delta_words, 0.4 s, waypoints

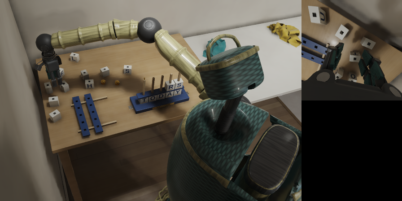R -435 1052 1061, -1 100 0, -54 0 84, 56. Base. Camera 1178, 5 75 67, 100 -6 0

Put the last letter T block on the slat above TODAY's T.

R right 13 down 18 away 27 cw 42 open 1 B500500500
